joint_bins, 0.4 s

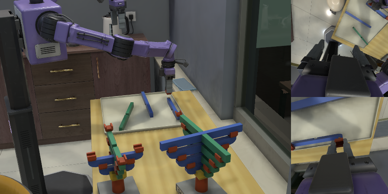R joints 72 33 91 63 -73 -90 -107, 604 -235 79, -1 0 -100, 25 97 0, 26. L joints 131 7 71 90 102 97 -138, 421 -53 402, 0 0 -100, 0 -100 0, 94. Torso joints 805. Base. Camera -189 -1789 772, 36 85 -39, 91 -41 -4

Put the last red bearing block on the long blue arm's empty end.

122 122 125 118 122 140 122 0 128 128 128 128 128 128 128 255 128 128 128 128
